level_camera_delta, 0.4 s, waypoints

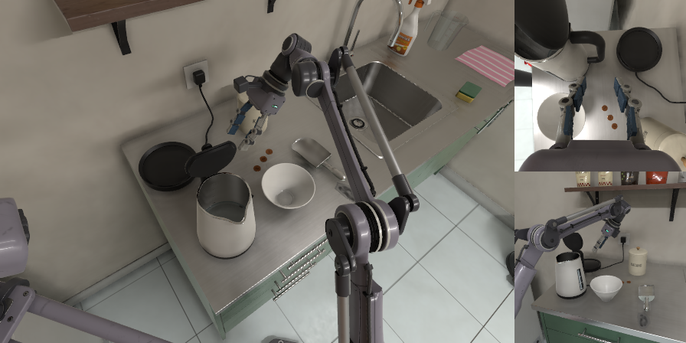R -16 519 486, -49 83 -29, -51 -1 86, 50. Camera 1643, 5 81 59, 100 -6 0

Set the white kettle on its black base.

R419586455500500500500
